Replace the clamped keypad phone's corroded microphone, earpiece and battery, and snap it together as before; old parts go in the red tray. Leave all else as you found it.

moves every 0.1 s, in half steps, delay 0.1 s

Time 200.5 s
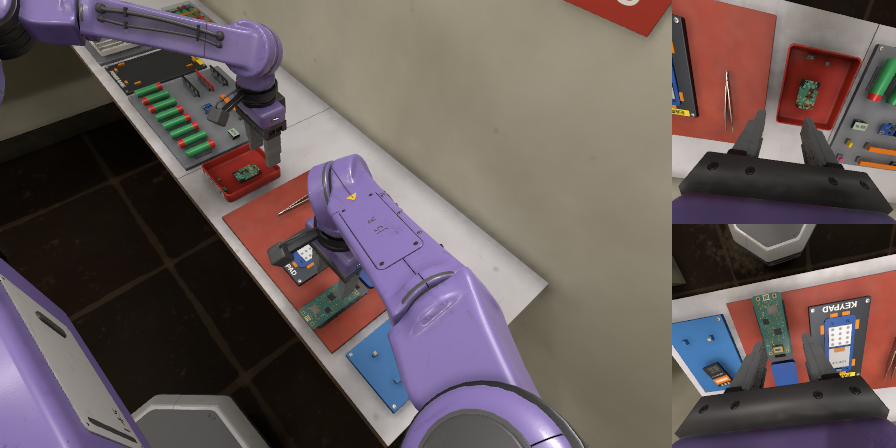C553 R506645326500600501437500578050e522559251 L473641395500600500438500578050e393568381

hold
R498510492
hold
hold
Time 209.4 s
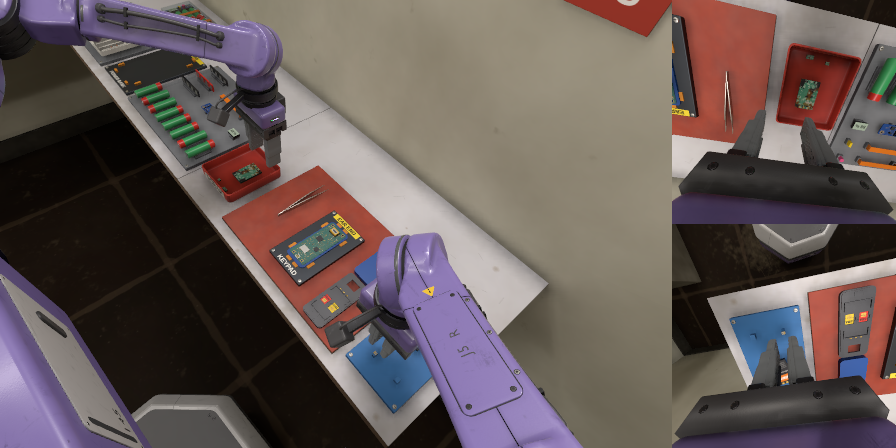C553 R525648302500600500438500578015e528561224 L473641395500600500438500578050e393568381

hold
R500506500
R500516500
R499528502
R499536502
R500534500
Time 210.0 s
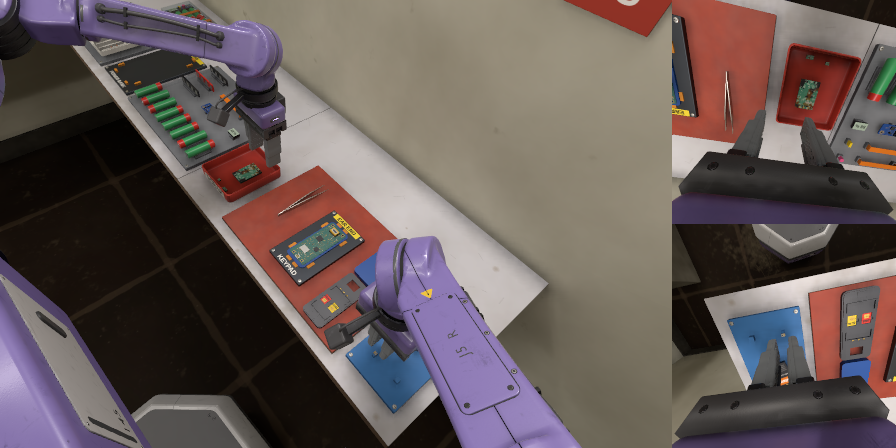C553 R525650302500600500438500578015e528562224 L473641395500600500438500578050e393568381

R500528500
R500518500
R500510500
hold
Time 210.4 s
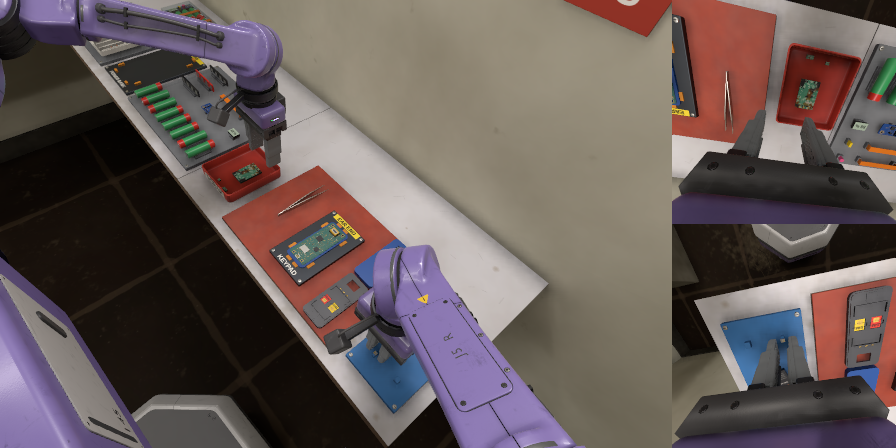C553 R525654302500600500438500578015e529563226 L474641395500600500438500578050e393568381

hold
hold
R500500500500500500491
hold
hold
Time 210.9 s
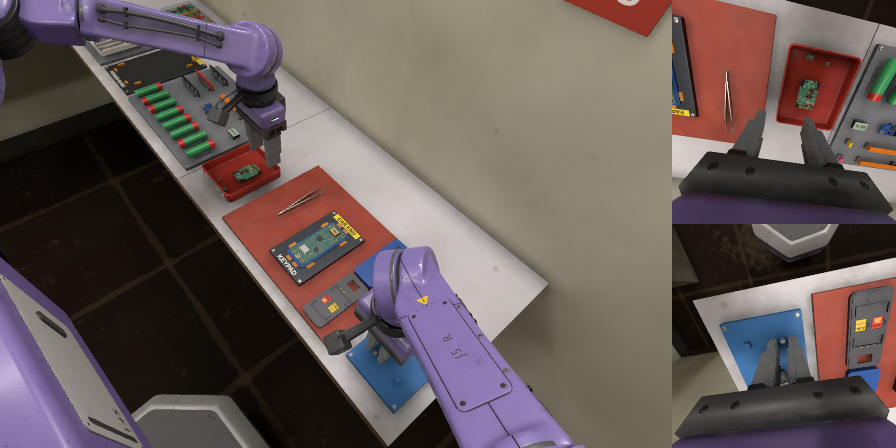C553 R525655302500600500438500578005e529564226 L473641395500600500438500578050e393568381

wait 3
R500490500
R498478499
R495456504
R488440514
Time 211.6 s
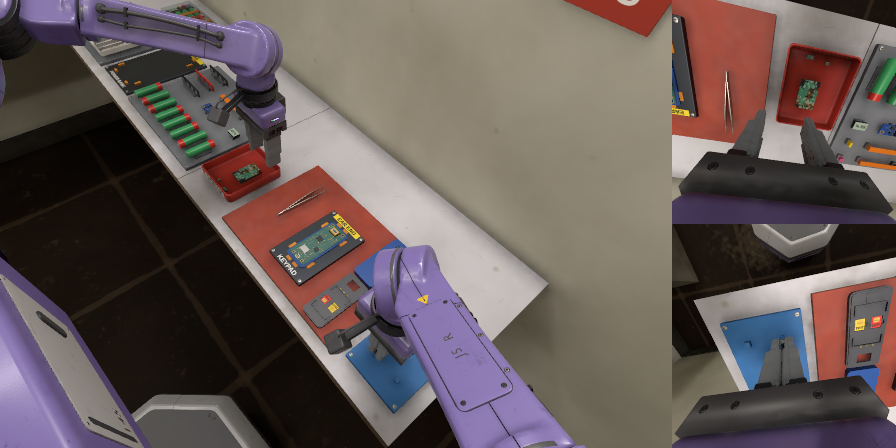C553 R525654302500600500438500578005e529563226 L474641395500600500438500578050e393568381

R468444544
R447460575
R427480600
R417492615e474490623
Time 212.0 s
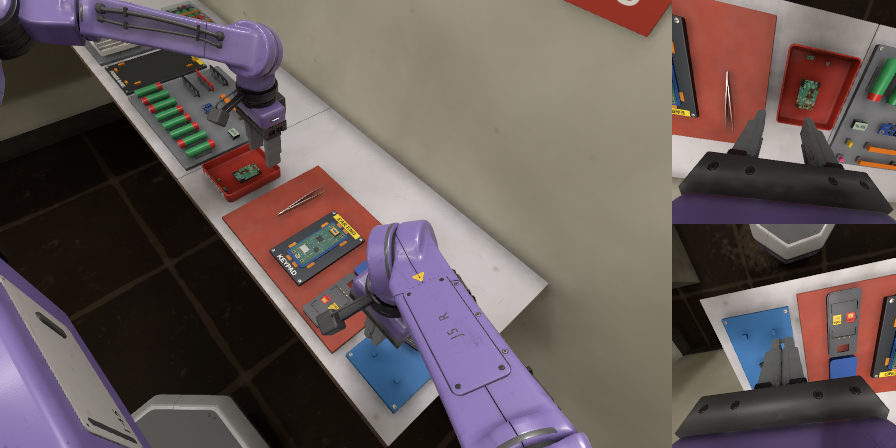C553 R521646307500600500438500578005e527560229 L474640395500600500438500578050e393568381

R412498622e467496627
R410500622e461502628
R410502622e456510625
R412502619
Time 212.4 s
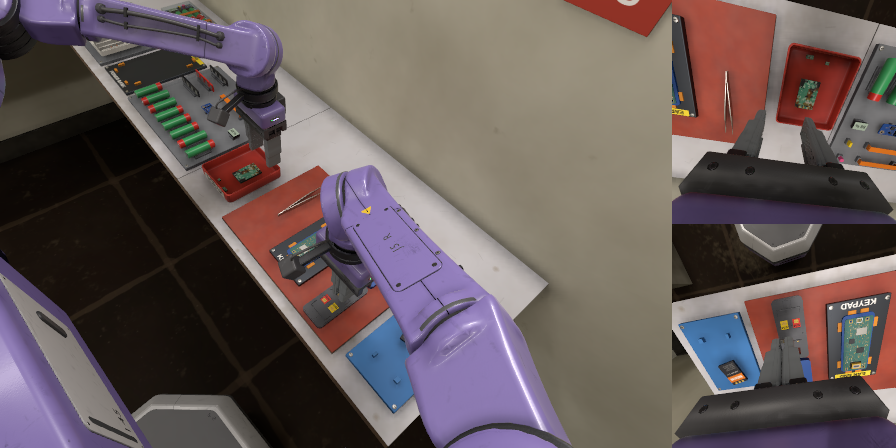C553 R509645324501600499438501578005e523559248 L473641395500600500438500578050e393568381

R421506606
R434510590
R456518562
R472522537
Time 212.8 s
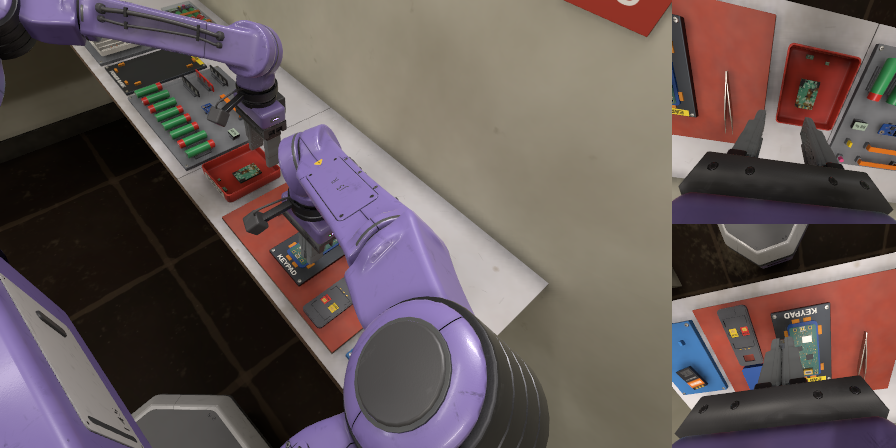C553 R497645341500600499438501578005e516561264 L473641395500600500438500578050e393568381

R489520517
hold
hold
hold
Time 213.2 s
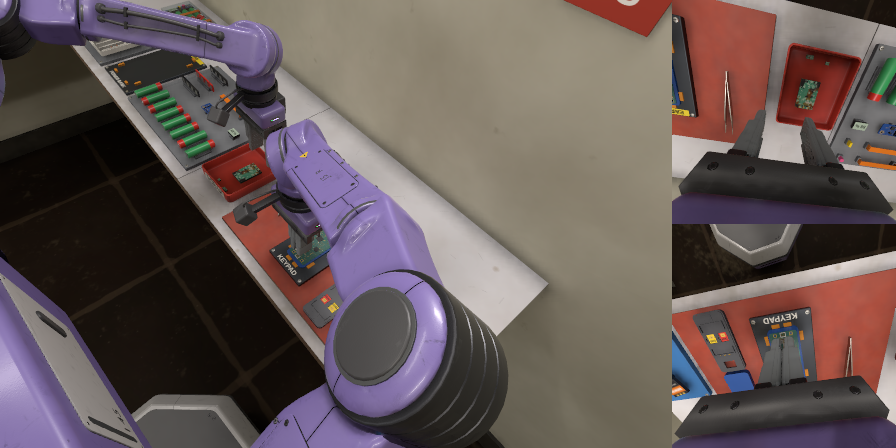C553 R493648346500600500438500578005e514564269 L474641395500600500438500578050e393568381

hold
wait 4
R501508498
R501516498
R501524498
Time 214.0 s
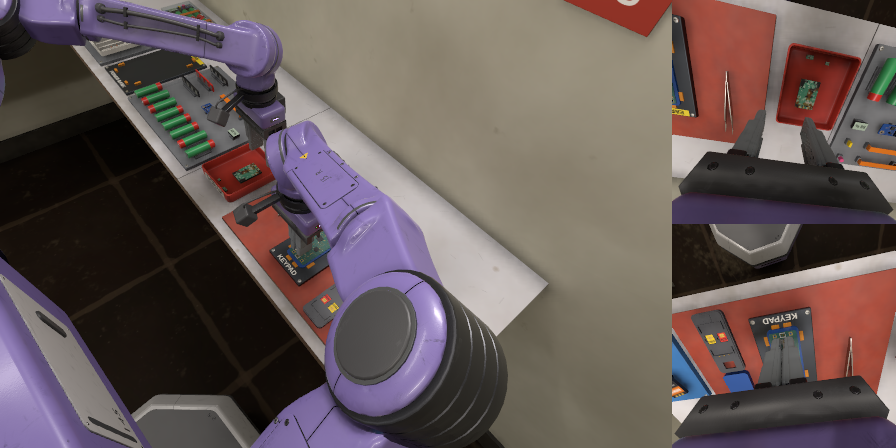C553 R493649346500600500438500578005e514564269 L473641395500600500438500578050e393568381

R500526500
R500522500
R500514500
hold
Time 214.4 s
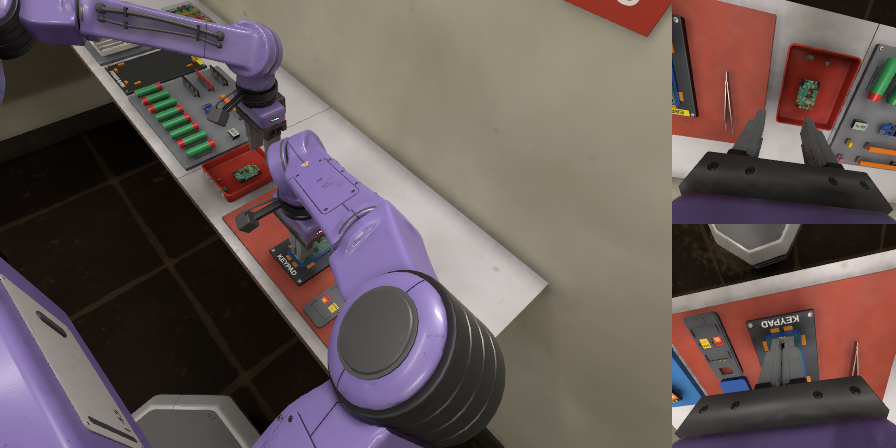C553 R493652345500600500438500578005e514566270 L473641395500600500438500578050e393568381

hold
hold
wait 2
R500502500500500500510
hold
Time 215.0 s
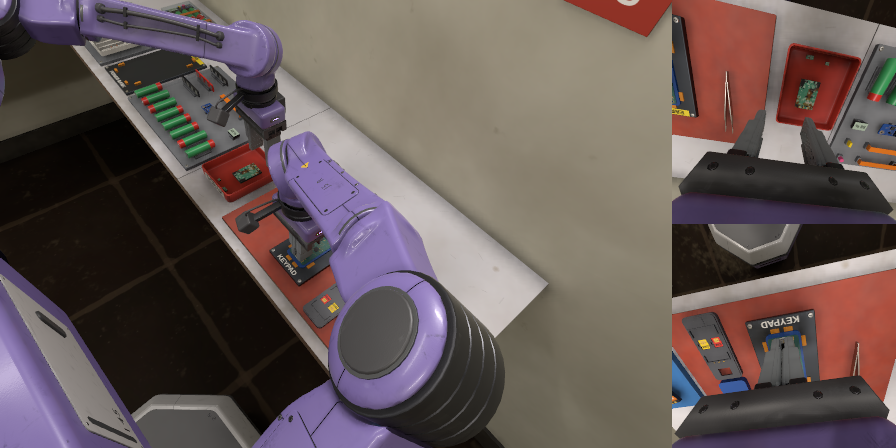C553 R493653345500600500438500578008e514566270 L473641395500600500438500578050e393568381

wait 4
R500496500
R501486498
R505466493
R511450483500498500540
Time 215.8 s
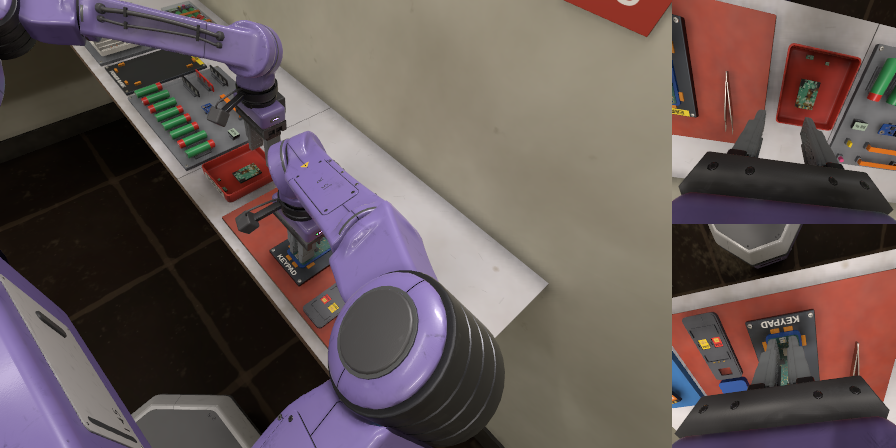C553 R493652345500600500438500578015e514566270 L473641395500600500438500578050e393568381

R528452459500498500540e512466450
R546466432500498500531
R562482412
R567494405
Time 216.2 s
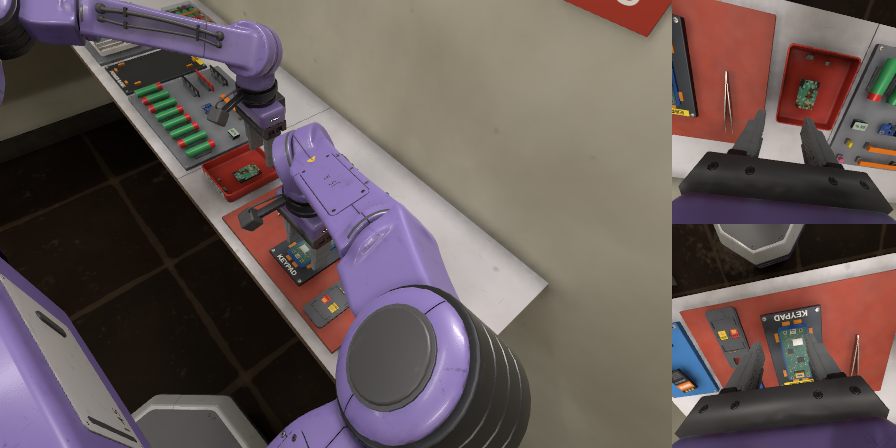C553 R497646341500600500437500578058e516562264 L473641395500600500438500578050e393568381

R561508413
R548518429
R531524451
R518524474
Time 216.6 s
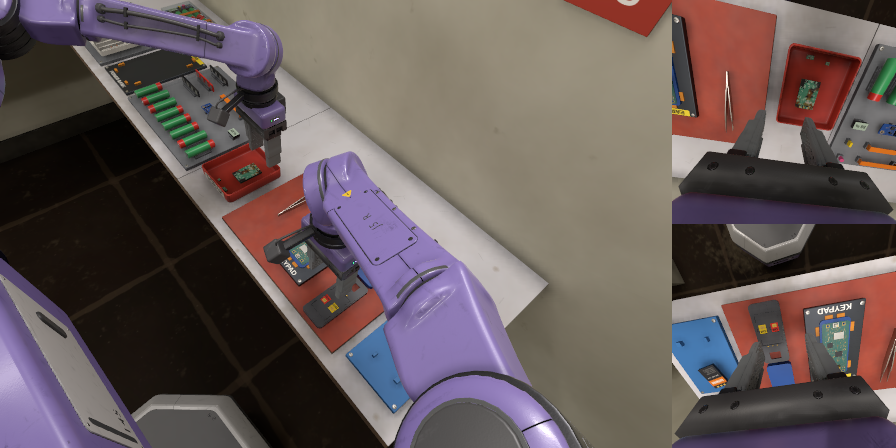C553 R506646328500600501437499578058e522560251 L474641395500600500438500578050e393568381

R508518488
hold
hold
hold
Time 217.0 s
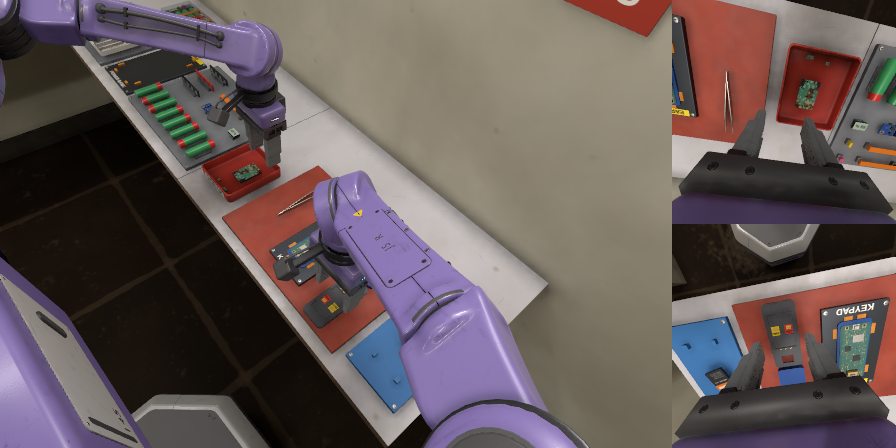C553 R508649324500600500437500578058e524561248 L473641395500600500438500578050e393568381

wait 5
R500506500
R500516500
R500528500
R502536501
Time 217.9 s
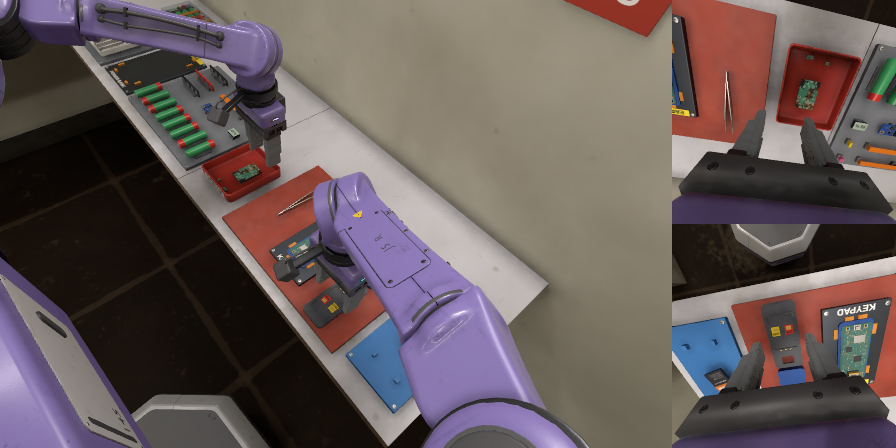C553 R508650324500600500437500578058e524561249 L473641395500600500438500578050e393568381

R502536501
R500530500
R500518500500502500500
Re497498505
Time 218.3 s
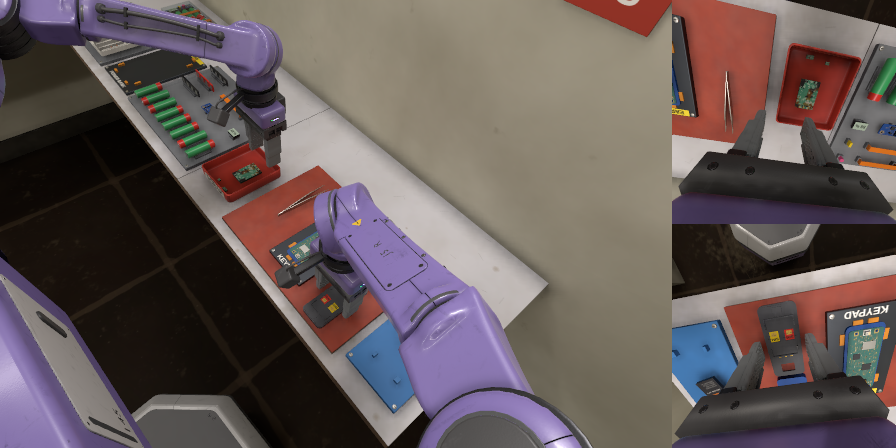C553 R509655324500600500437500578058e525564250 L474641395500600500438500578050e393568381

hold
hold
hold
R500500500500500500482
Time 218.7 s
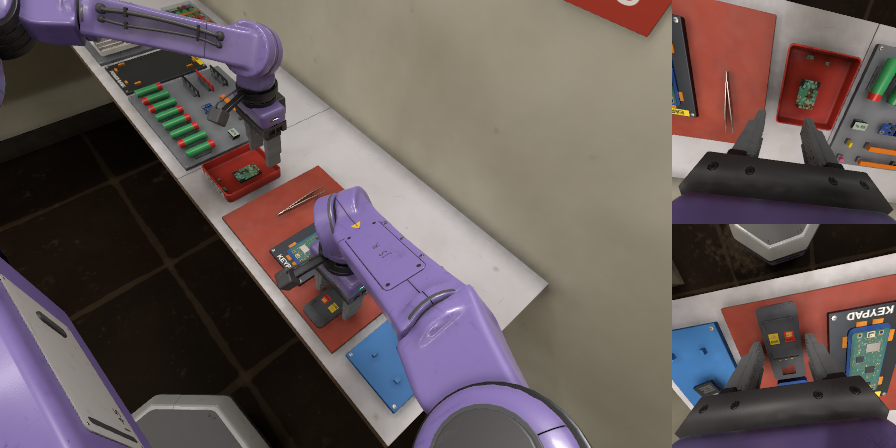C553 R509656324500600500438500578058e525563251 L473641395500600500438500578050e393568381

hold
hold
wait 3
R498490499
R500478500
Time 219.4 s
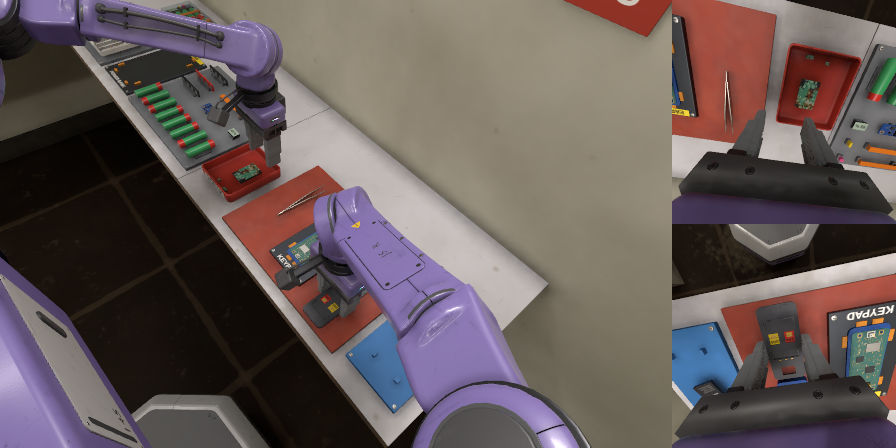C553 R509656325500600500438500578047e525563251 L473641395500600500438500578050e393568381

R499456502
R498438511
R488438543
R476450578
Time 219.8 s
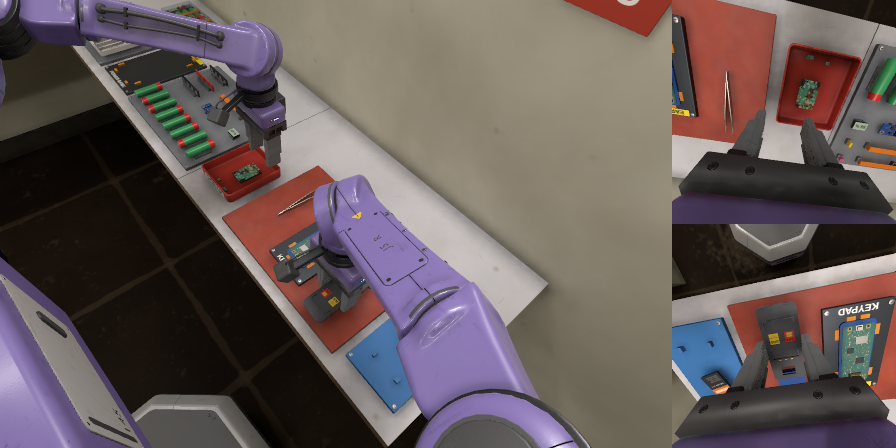C553 R508650325500600500438500578047e524561250 L474641395500600500438500578050e393568381

R466470610
R463488625
R464504616
R470516598
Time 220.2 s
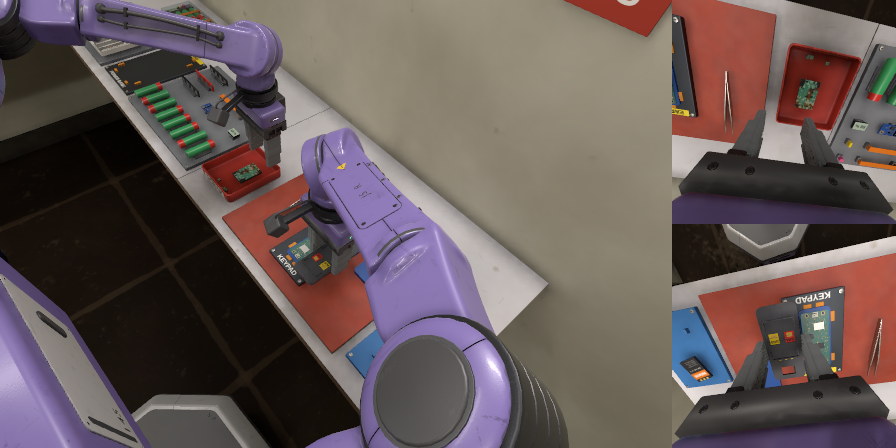C553 R504645341500600499438501578047e519562261 L473641395500600500438500578050e393568381

R479524566
R489528538e482520536
R496522517
hold
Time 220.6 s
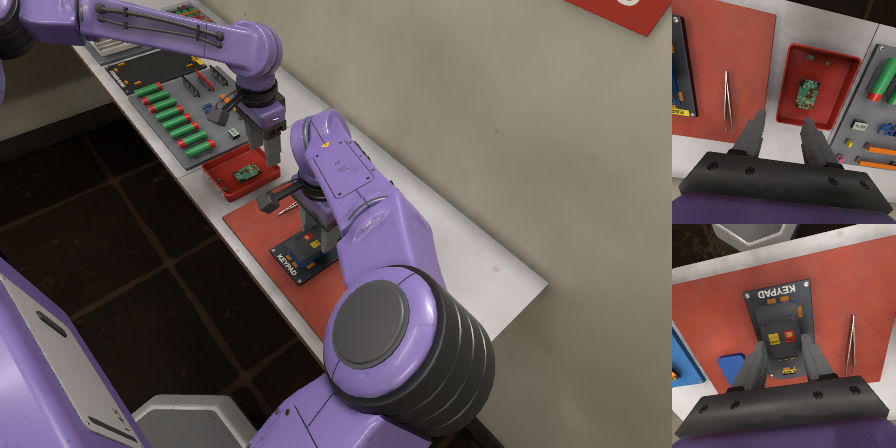C553 R501648351500600500438500578047e514567272 L473641395500600500438500578050e393568381

hold
R500502500
hold
hold
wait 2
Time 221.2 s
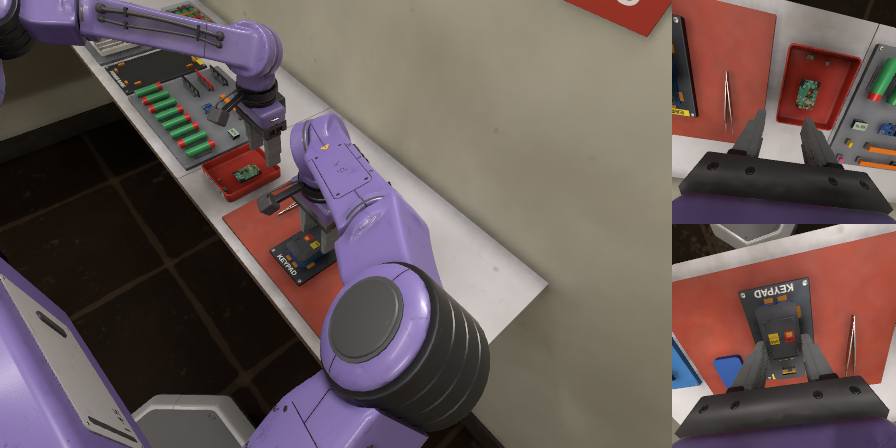C553 R501649351500600500438500578047e513568273 L473641395500600500438500578050e393568381

hold
R500506500
R500514500
R502520501
R502520501
R500520500
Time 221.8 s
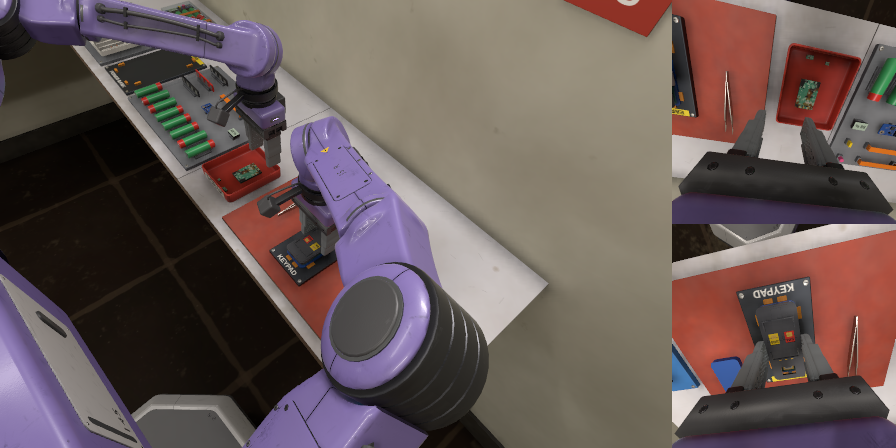C553 R501651352500600500438500578047e513568273 L473641395500600500438500578050e393568381

R500518500
R500520500
R500522500
R500530500
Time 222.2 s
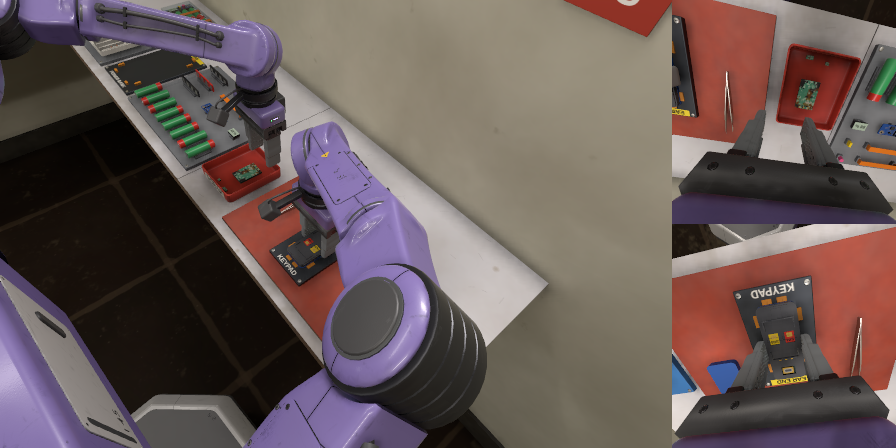C553 R501653352500600500438500578047e514569274 L473640395500600500438500578050e393568381

R500534500
R500534500499500502500
R500532500
R500524500
R500516500
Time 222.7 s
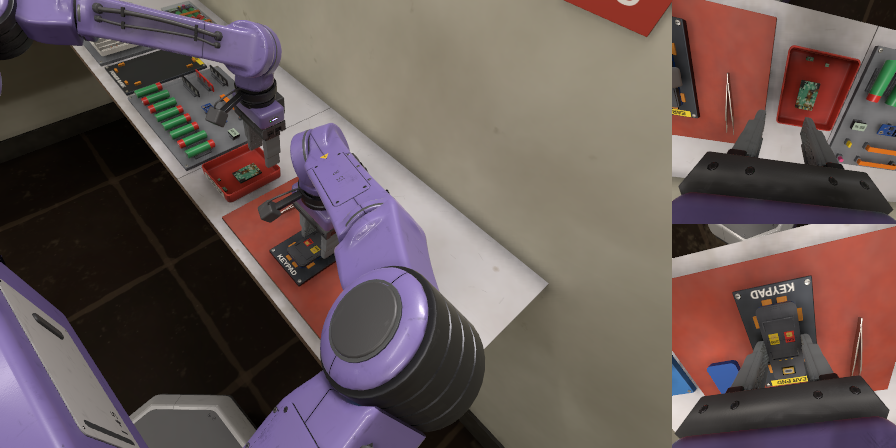C553 R501653352501600501438500578047e514570274 L473640395500600500438500578050e393568381

R500506500
R500498500
R500496500
hold
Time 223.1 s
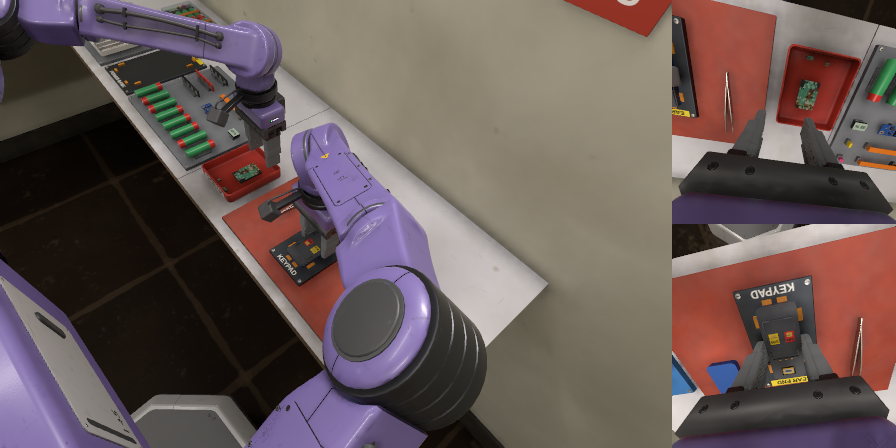C553 R501653352500600500438500578047e514570274 L473641395500600500438500578050e393568381

hold
hold
R500496500499500502511
hold
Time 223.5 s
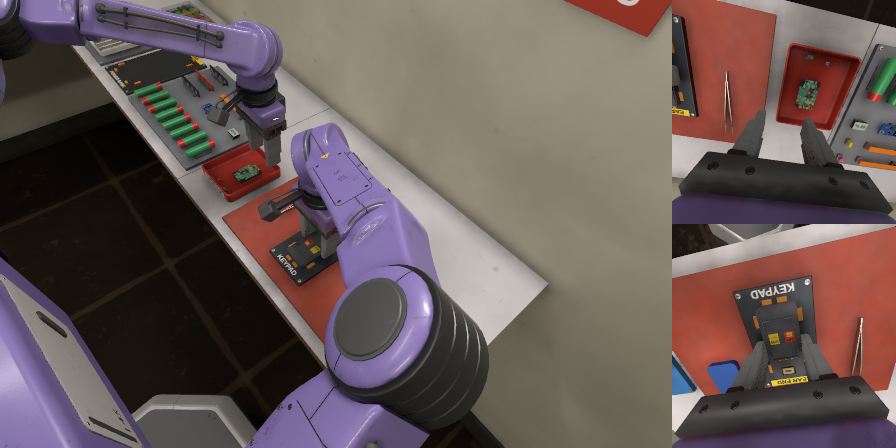C553 R501653352500600500438500578050e514570273 L473641395500600500438500578050e393568381

hold
hold
R500500500
R500492500
R501480498
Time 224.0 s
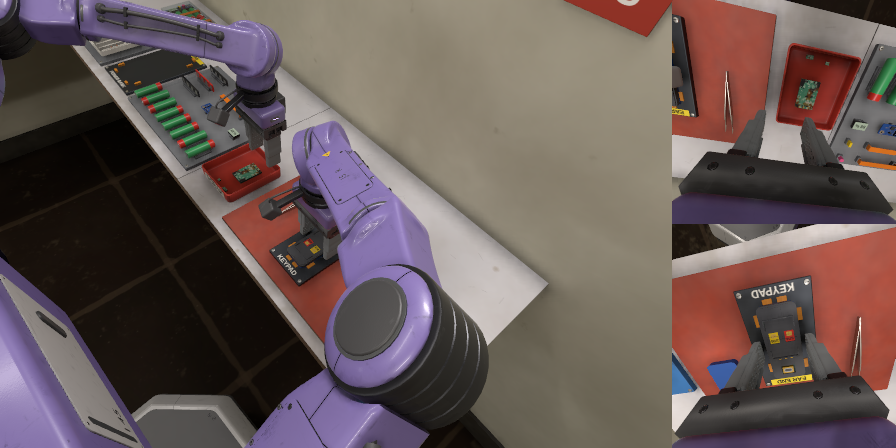C553 R501653352500600500438500578058e514570274 L473641395500600500438500578050e393568381

R510460490500498500500
R522448474500496500486
R549454446500492500500
R573470421500488500500e539468418
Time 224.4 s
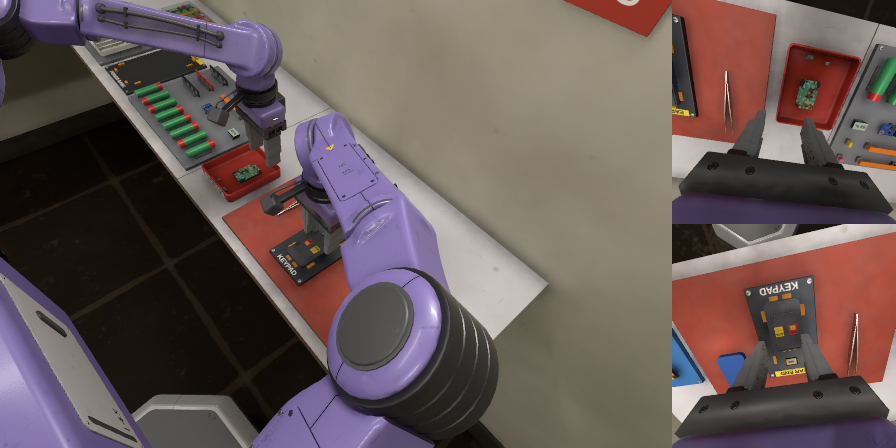C553 R503647350500600500437500578044e514567272 L473641395500600500438500578050e393568381

R591488402500484500500e549474403
R600496392500484500500e549480396
R603500388500482500500
R604502387500482500500
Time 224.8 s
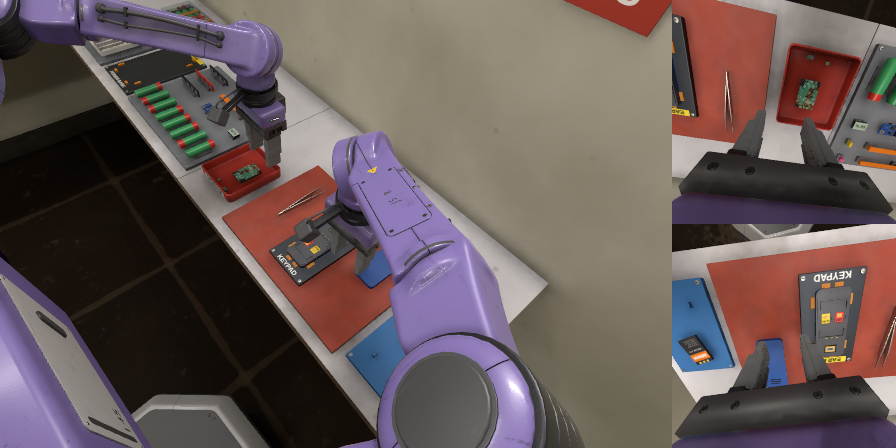C553 R516645336500600501431500573044e521563258 L474641395500600500438500578050e393568381

R603502388500482500500
R601502390498484499500
R592502400497484501500
R578504413497486501500
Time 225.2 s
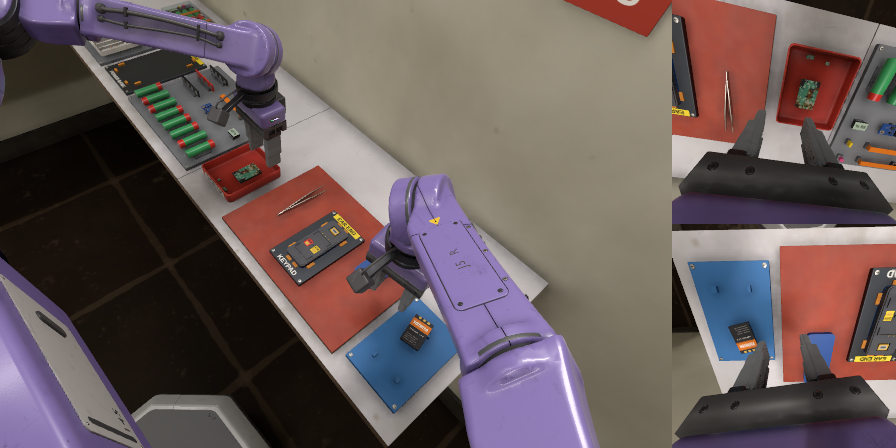C553 R532645319500600501425499566044e528563241 L474641395500600500438500578050e393568381

R556510439
R536516462
R518514481
hold
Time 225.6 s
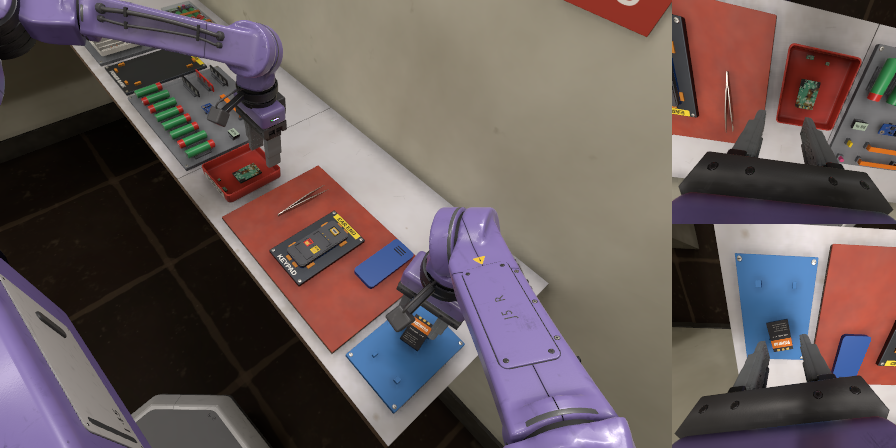C553 R540646310499600500422499562044e530565231 L474641395500600500438500578050e393568381

R502504497
hold
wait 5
R500506500
R500514500
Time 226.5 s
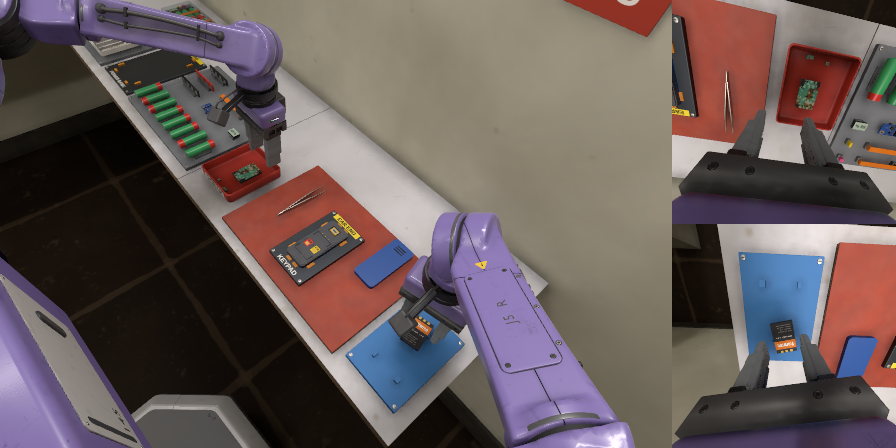C553 R541647309500600500422500562044e530565230 L473641395500600500438500578050e393568381

R500528500
R500536500
R500536500
R500530500
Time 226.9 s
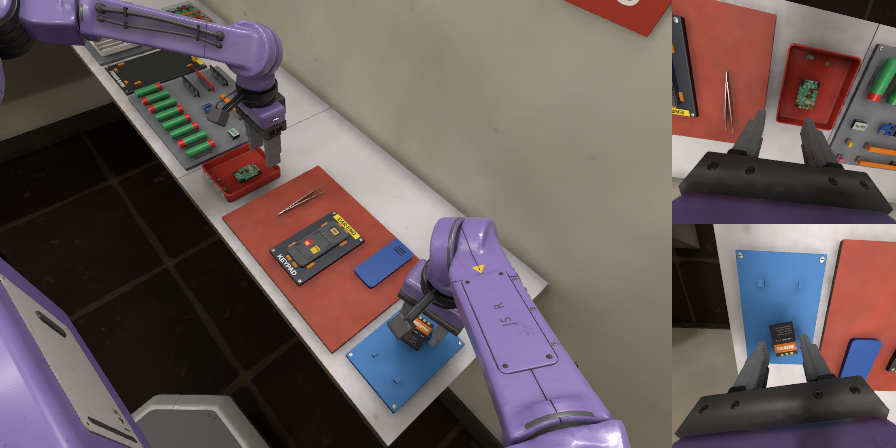C553 R541650309500600500422500562044e531566231 L473641395500600500438500578050e393568381

hold
hold
hold
hold
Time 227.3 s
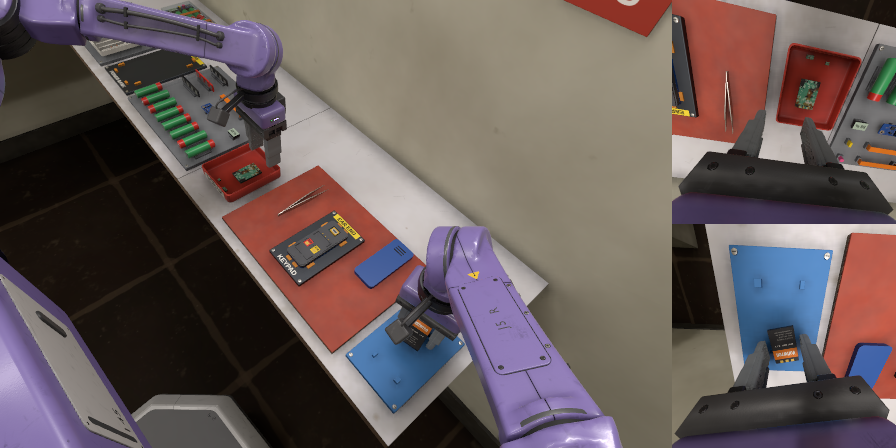C553 R541654309500600500422500562044e532568232 L474641395500600500438500578050e393568381

R500500500500500500483
hold
hold
hold
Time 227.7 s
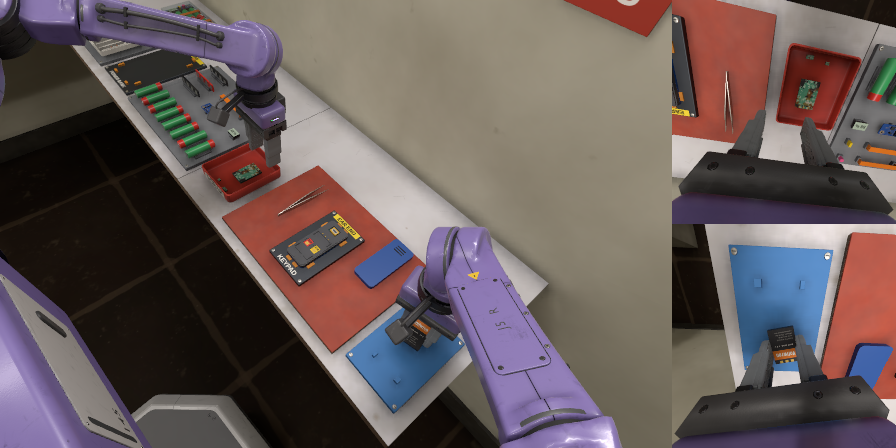C553 R541654309500600500422500562033e532568232 L473641395500600500438500578050e393568381

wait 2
R500490500
R497478501
R492456509e486476500
R479440520500502500500
R452446545500506500500
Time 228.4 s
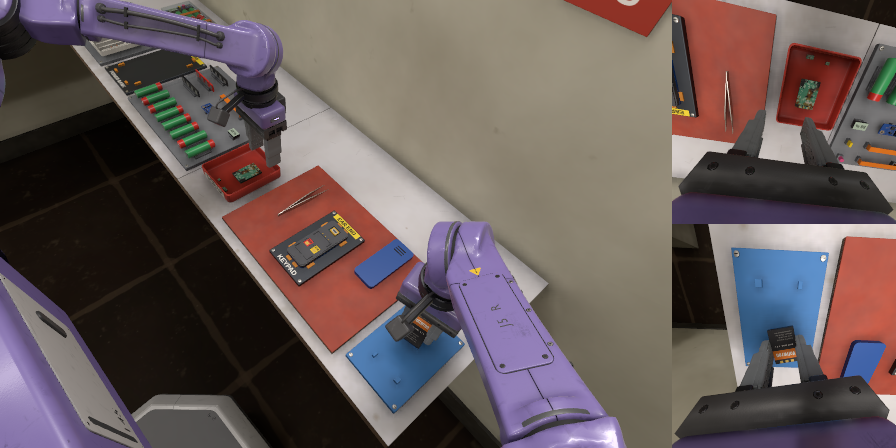C553 R541650310500600500422500562033e531567231 L474641395500600500438500578050e393568381

R426464570500512500500
R402484591500516500500
R391496603500516500500
R386500607500516500500
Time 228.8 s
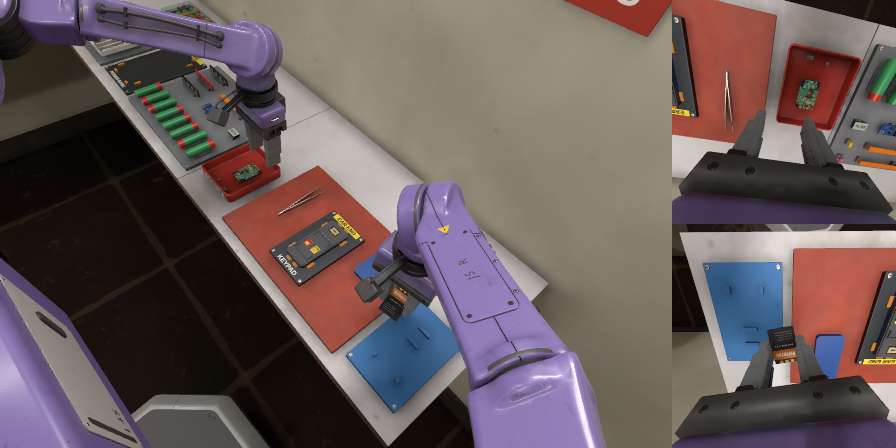C553 R530645320500600499425500567033e528563239 L473641395500600500438500578050e393568381

R385502608502518501500
R385502608502518501500e453504608
R387502605502518501500e445506605
R399502596502516501500
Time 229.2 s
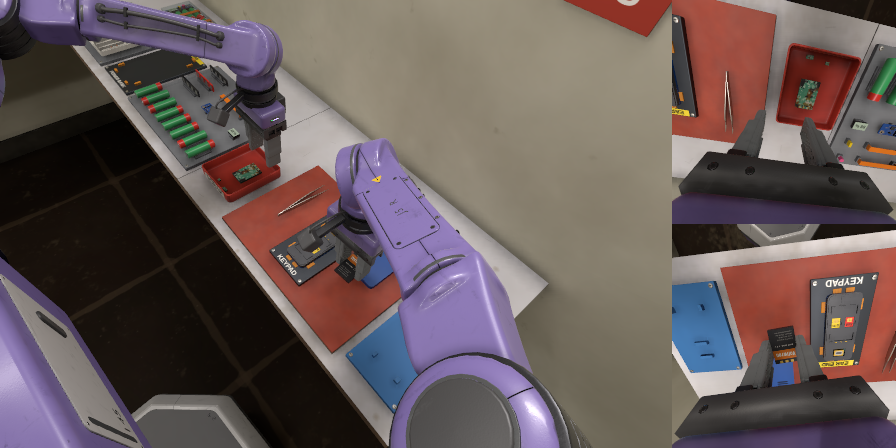C553 R513645336500600499432500573033e522563255 L473641395500600500438500578050e393568381

R412502583503514499500
R436510558
R461514536
R480514518
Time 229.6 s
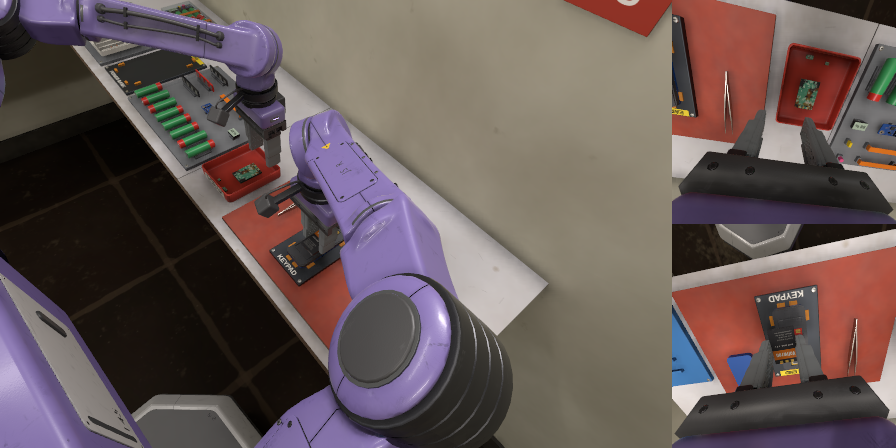C553 R500646348500600500437500578033e514564269 L473641395500600500438500578050e393568381

hold
R498504503
hold
hold
hold
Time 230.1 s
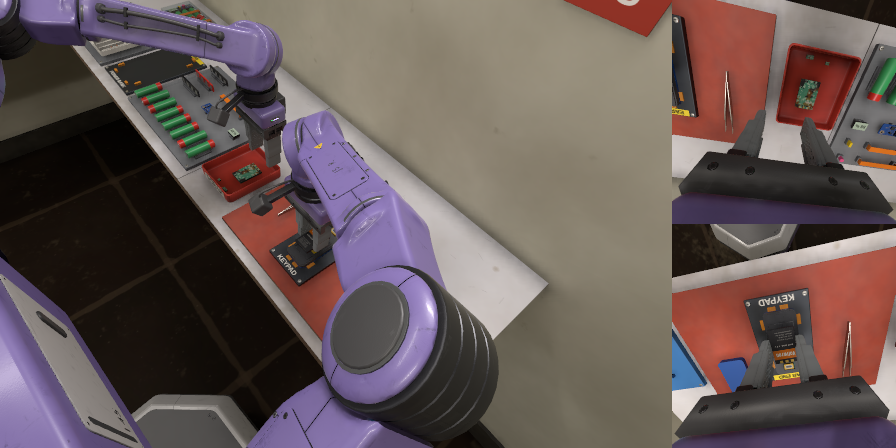C553 R498647350500600500437500578033e513566271 L473641395500600500438500578050e393568381

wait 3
R500506500499502502500
R500512500
R500518500
R500520500499500502500
R500518500
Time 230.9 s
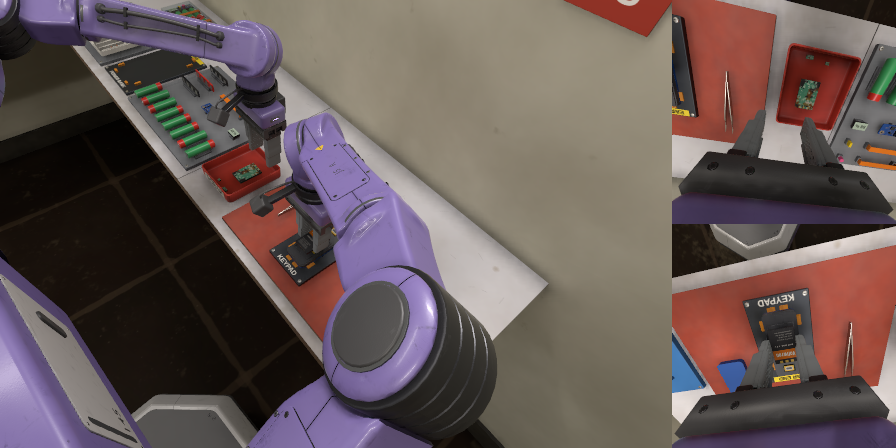C553 R498648350499600500438500578033e514567272 L473641395500600500438500578050e393568381

R500514500
hold
hold
hold
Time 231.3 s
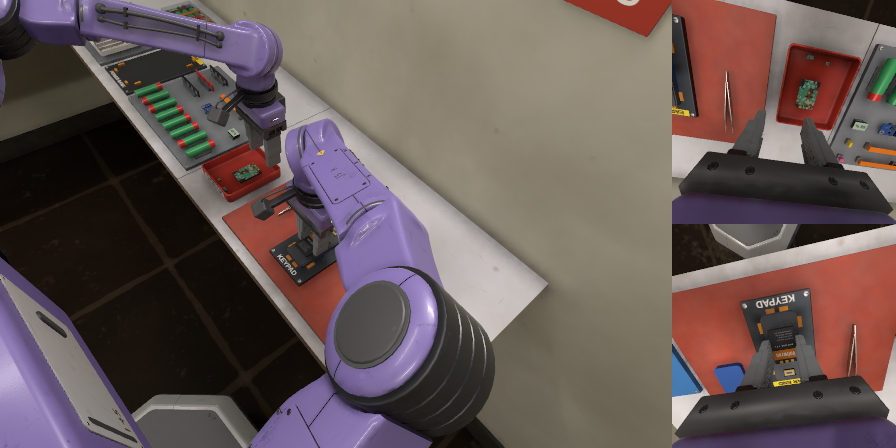C553 R498651350499600500438500578033e514568272 L473641395500600500438500578050e393568381

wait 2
R501500498
R501498498
hold
R500498500
R500500500
R500502500
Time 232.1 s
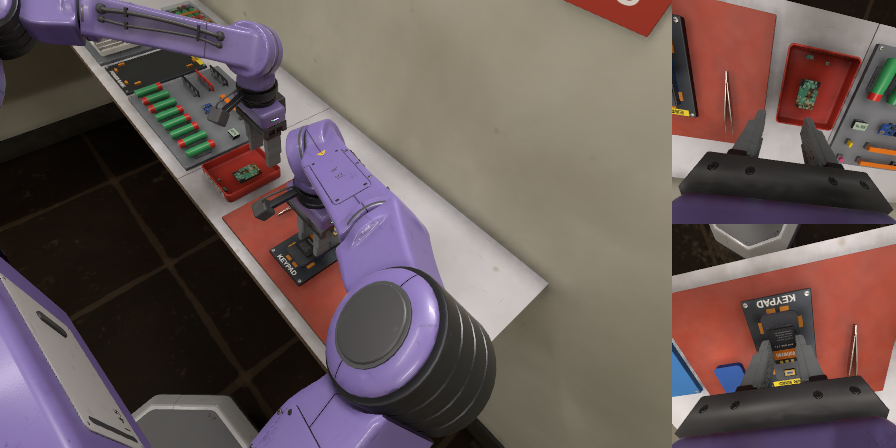C553 R498651350499600500438500578033e514568272 L473641395500600500438500578050e393568381

hold
hold
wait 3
R500504500
R500510500
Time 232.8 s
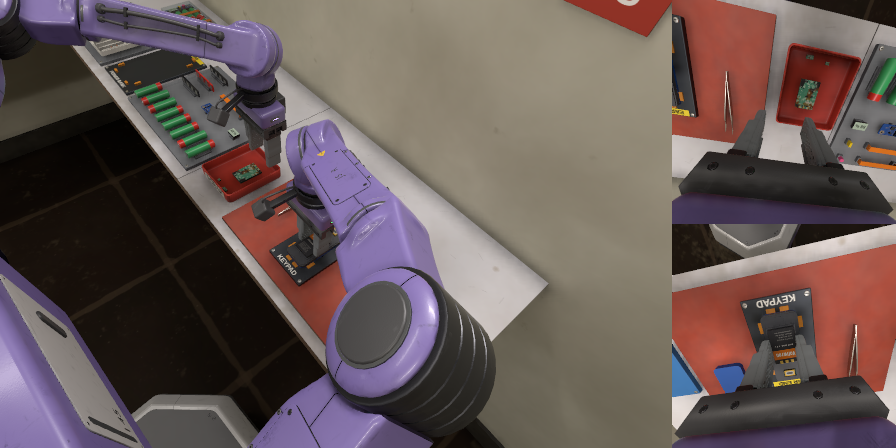C553 R498651350499600500438500578033e514568272 L473641395500600500438500578050e393568381

R500514500
R500516500
hold
hold
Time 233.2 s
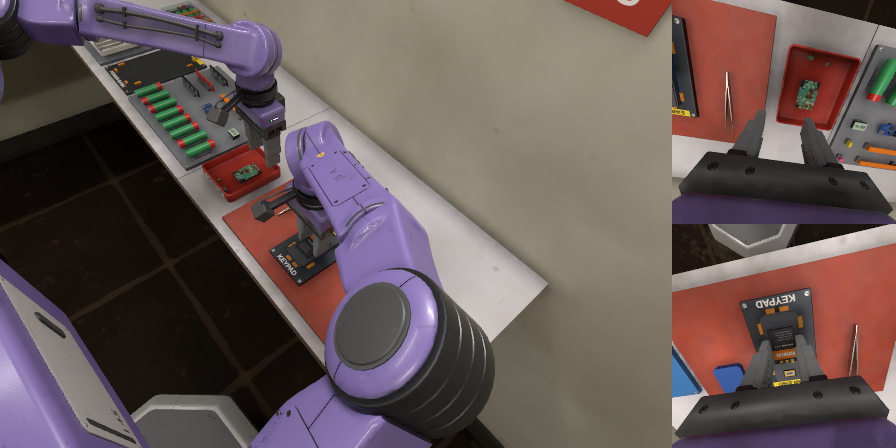C553 R498651350499600500438499578033e514568272 L473640395500600500438500578050e393568381

R500512500
R500508500
R500502500
R500500500
R500498500
hold
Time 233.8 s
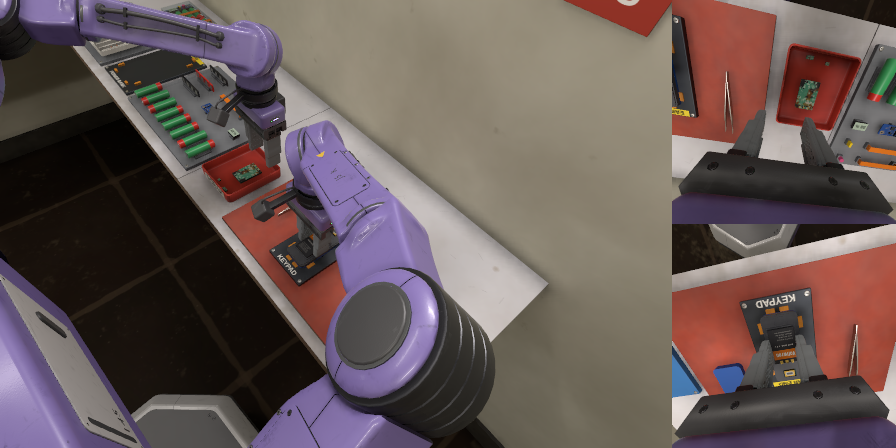C553 R498651350499600500438500578033e514568272 L473641395500600500438500578050e393568381

hold
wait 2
R500498500500500500511
hold
hold
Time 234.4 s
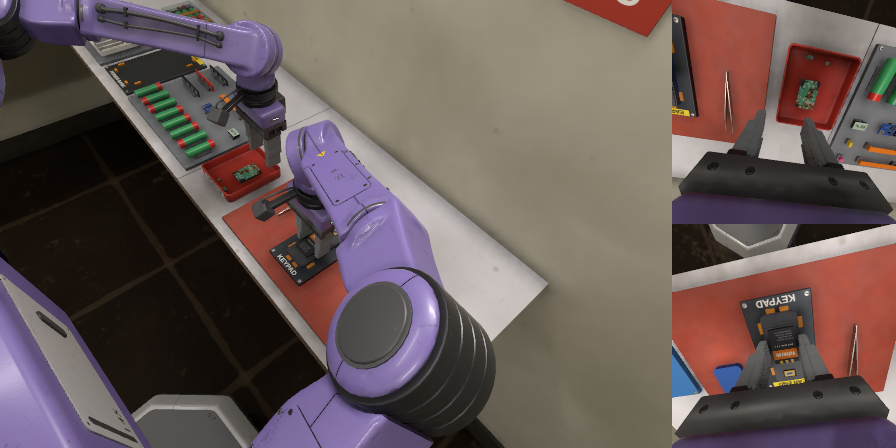C553 R498651350499600500438500578044e514568272 L473641395500600500438500578050e393568381

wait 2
R501492498
R504482498
R519468494
R540460491500500500516
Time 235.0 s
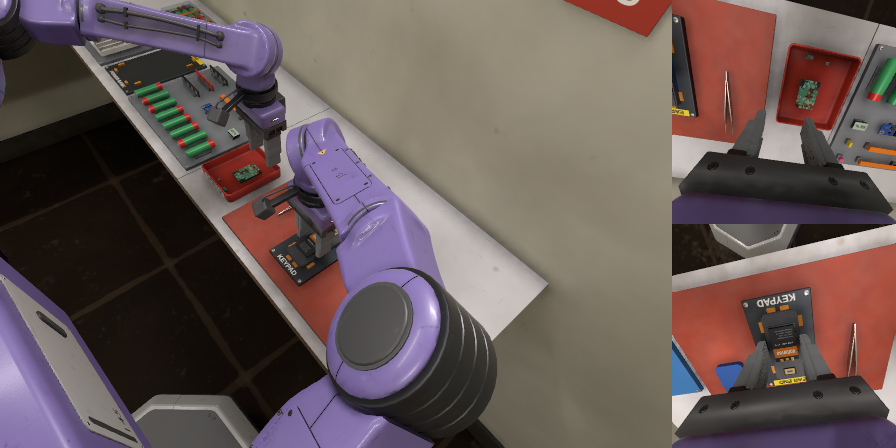C553 R499650350499600500438500578044e514568272 L473641395500600500438500578050e393568381

R574466483
R605480477
R626492472e530502463
R634502470501500498500
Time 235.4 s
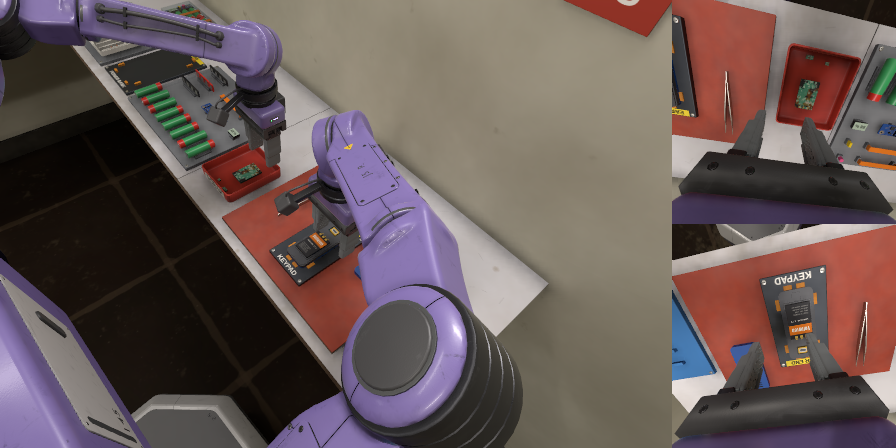C553 R510645347499600500438499578060e517566268 L473641395500600500438500578050e393568381

R621508471
R601516477
R567522483
R538526490
